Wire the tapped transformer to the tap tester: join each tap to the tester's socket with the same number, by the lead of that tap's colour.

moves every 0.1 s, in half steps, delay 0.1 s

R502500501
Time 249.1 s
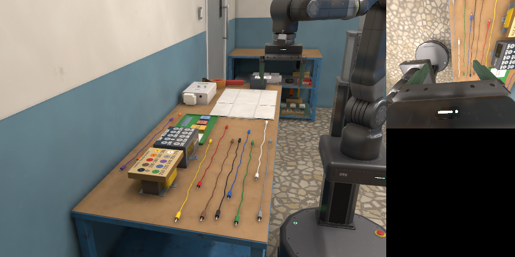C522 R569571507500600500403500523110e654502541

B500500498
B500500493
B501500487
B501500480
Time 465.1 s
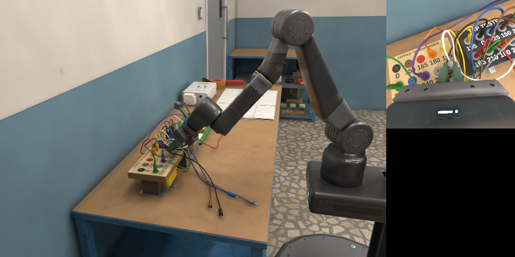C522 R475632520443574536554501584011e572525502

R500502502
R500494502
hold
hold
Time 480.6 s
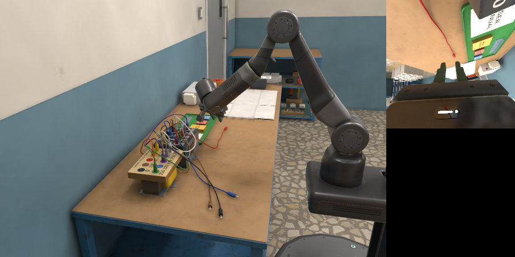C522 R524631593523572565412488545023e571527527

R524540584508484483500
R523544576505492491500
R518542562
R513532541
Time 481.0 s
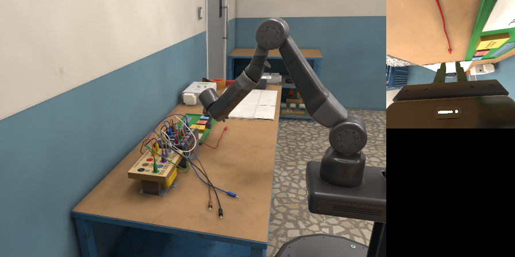C522 R529639611525565572406500533023e566533538

R509520521
R503508508
hold
R502498498
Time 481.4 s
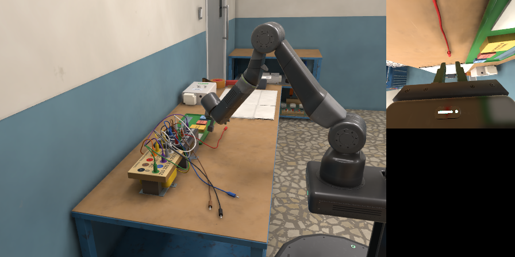C522 R530644617525565572406500533023e564537543

hold
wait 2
R500500498
R500500496
hold
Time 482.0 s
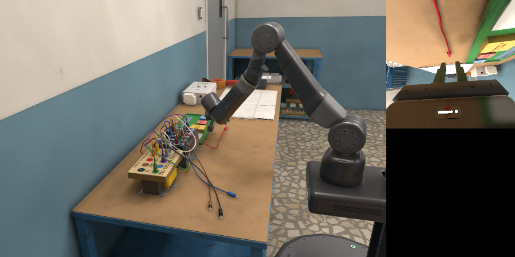C522 R530644617525565572406499533023e564537543

hold
hold
R505504511
R511510527500502500500
R519524540
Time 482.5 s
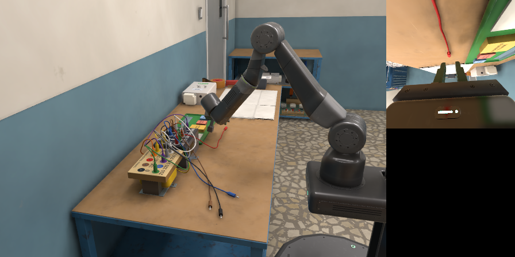C522 R530645618525565572406499533023e564537544

R522534546500502500500
R519542538
R511540525502502500500
R505532511
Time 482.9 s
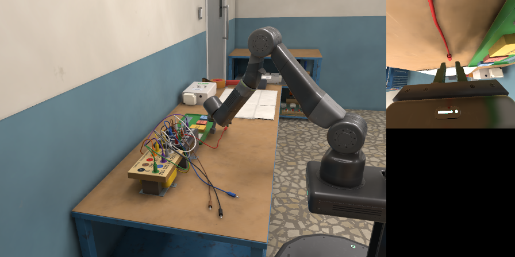C522 R534652627526565572406500535023e563542551

R502520504500500500500
R502508500
hold
hold
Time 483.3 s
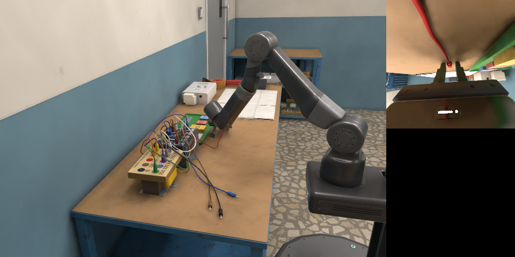C522 R535657628527564572406500535023e561545554

R502502498500500500477
hold
hold
hold
hold
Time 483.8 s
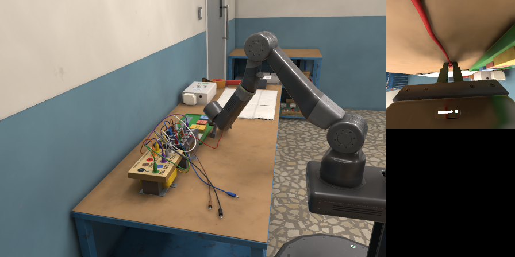C522 R535657628527564572406500535011e561546554

hold
R500484498
R498462496498500502500
R491428489497504506500
R483406480493510511500
R474394467489516522500
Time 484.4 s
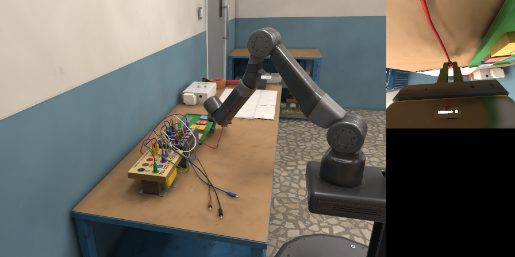C522 R534649628526565571407498536011e564541551

R468396453485522530500
R463402440482526534500
R457408431480528535500
R452416423480528537500
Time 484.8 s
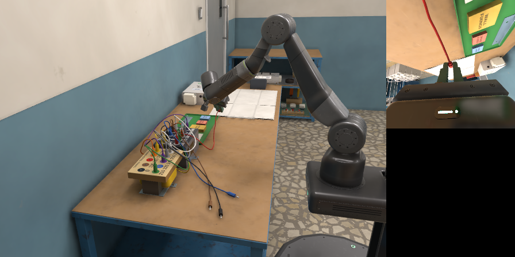C522 R528630620522575562413487548011e574528540

R447424416480528537500
R445432410480528537500
R442440404480528537500
R442446400480528537500
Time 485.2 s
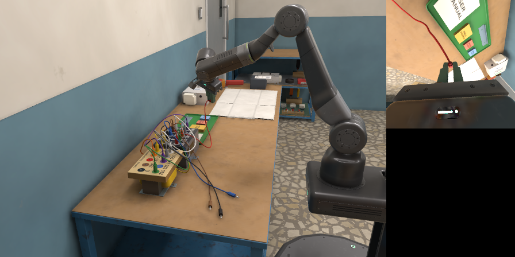C522 R515610600509589544434472570011e581521530

R439452399480528537500
R437458397480528537500
R437464395480528537500
R437470395480528539500
